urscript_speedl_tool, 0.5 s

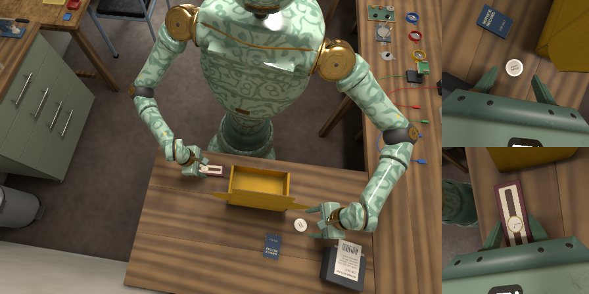R -94 1023 312, 42 91 -4, -10 0 -99, 52. L 295 966 90, -43 90 0, 0 0 100, 72. Base. Camera 1893, -2 93 37, 100 3 0

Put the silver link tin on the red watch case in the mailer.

speedl(in_tool([0.063, 0.001, -0.105, -0.04, 0.02, 0.01]), a=5) # right
rq_move(148) # right
speedl(in_tool([0.000, 0.000, 0.000, 0.00, 0.00, 0.00]), a=5) # left
rq_move(88) # left
set_base([0.000, 0.000, 0.000])
